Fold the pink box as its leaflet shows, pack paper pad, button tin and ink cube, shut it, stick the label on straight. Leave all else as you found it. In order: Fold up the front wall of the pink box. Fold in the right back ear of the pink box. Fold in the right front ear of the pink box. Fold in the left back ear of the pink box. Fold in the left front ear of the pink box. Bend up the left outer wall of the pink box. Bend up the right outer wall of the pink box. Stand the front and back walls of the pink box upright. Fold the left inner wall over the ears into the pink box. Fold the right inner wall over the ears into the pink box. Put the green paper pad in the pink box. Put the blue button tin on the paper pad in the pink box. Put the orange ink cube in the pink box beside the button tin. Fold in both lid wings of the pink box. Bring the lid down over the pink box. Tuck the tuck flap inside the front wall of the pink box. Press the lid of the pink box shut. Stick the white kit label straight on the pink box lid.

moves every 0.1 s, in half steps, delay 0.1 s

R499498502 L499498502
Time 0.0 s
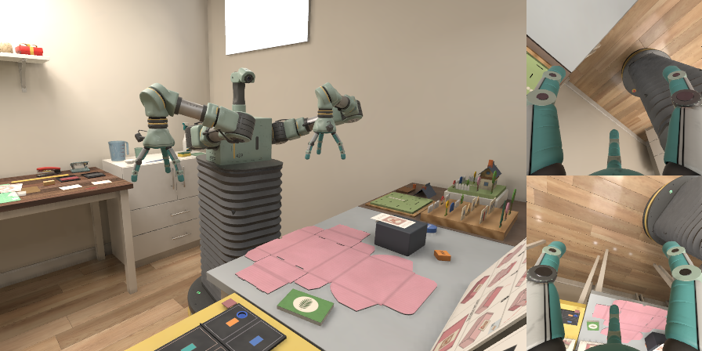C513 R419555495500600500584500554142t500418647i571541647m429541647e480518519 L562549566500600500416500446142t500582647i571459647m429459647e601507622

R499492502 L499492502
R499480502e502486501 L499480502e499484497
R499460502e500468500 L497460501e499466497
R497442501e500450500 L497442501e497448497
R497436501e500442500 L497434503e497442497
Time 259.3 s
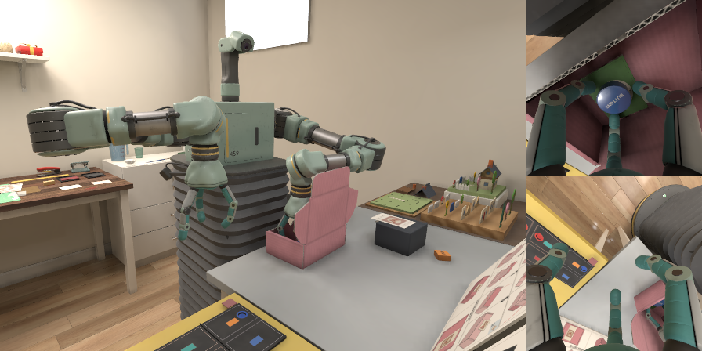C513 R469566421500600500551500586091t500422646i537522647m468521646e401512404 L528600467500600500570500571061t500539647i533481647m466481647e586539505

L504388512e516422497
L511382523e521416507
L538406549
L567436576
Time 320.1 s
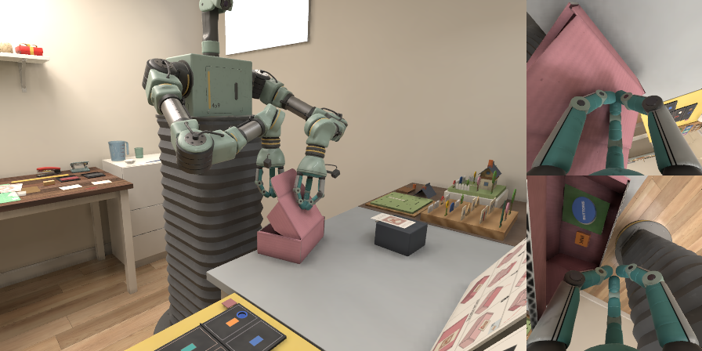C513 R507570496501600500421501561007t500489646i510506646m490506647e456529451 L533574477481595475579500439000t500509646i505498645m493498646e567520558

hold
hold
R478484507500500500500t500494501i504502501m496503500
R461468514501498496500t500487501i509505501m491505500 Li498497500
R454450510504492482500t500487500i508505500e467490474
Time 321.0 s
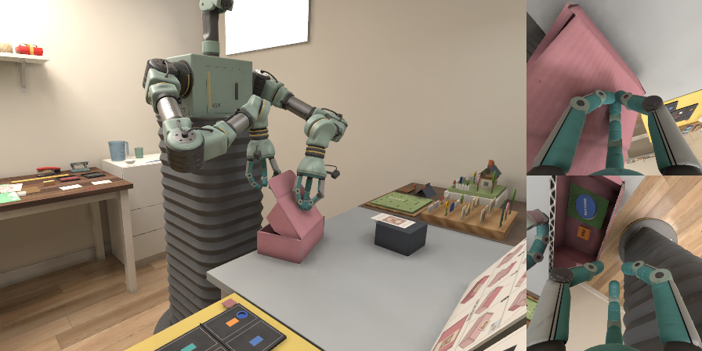C513 R501561496514599503418510556030t500474647i518511647m482510647e449528446 L532575477481595476579500439000t500509646i506497645m493498646e567520558

R507432460511476444500
R523438459507482456500
R535446461504488472500
R533464473501494485500e504508508
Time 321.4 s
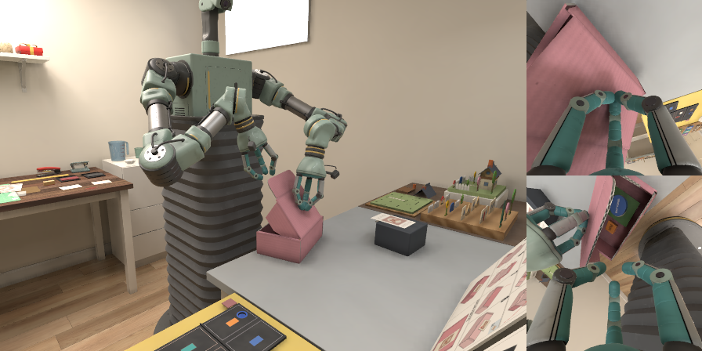C513 R503551491541590513417531547028t500478647i519511647m481511647e434538448 L532575477481595476579500439000t500509646i506496645m493498646e567520558

R522478486
R510490497 Lt500502500i502497501m502501500
hold
hold
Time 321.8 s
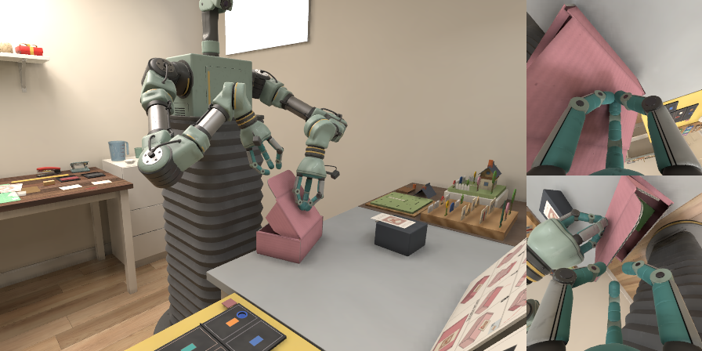C513 R507546487546588514418536545028t500478647i519511647m481511647e434538449 L532575477481595476579500439000t500509646i506495646m492497647e567520558

Lt500501500
hold
R499498502 Lt500504500i502497501m502500500
R506506496500498500500 Lt500494496i493502494m512506492
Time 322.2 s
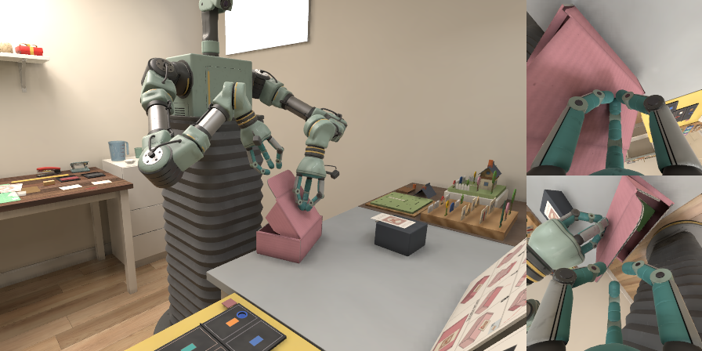C513 R507546487546588514418536545028t500478647i519511647m481511647e435538449 L532575477481595476579500439002t500512646i507495646m493498647e567520558

R511516491500496500500 Lt500484489i481509484m523512481
R517524489 Lt500477484i473514475m530516472
R518528489 Lt500485490i481509484m522512481
R518530489 Lt500492496i490504493m515507489
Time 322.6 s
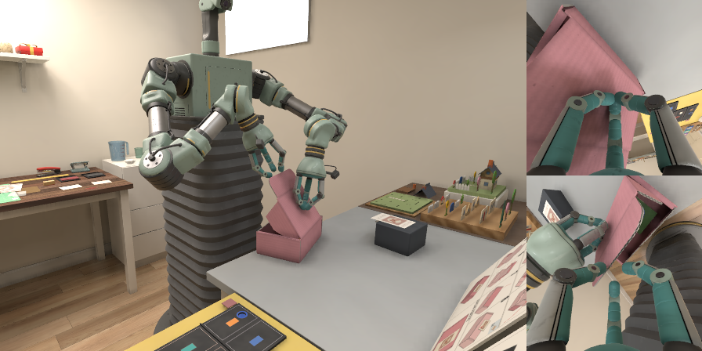C513 R509549485546588515417536543028t500478647i519511647m481511647e434540451 L532575477481595476579500439000t500508643i505496642m496500645e567520558

R518530491 Lt500499500i498500499m507502496
R513520494 Lt500504502i504496503m501498500
Lt500504501i504497502
R502502501
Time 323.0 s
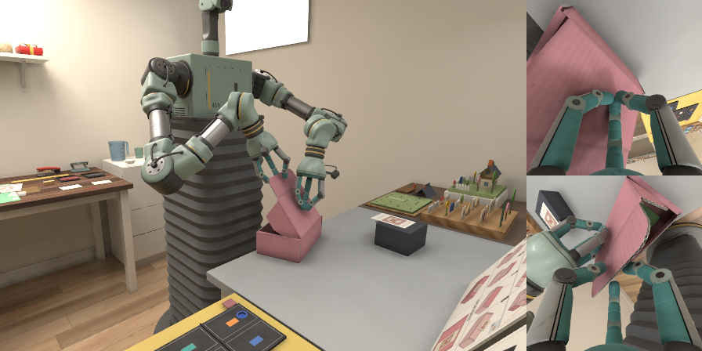C513 R512553484546588515417536543028t500478647i519511647m481511647e434545455 L532575477481595476579500439002t500511645i507494644m495498645e567520558

Lt500496498i497501498m507502496
Lt500485492i485508488m518509486
Lt500477486i475513478m527514475
Lt500483489i479511483m523512480
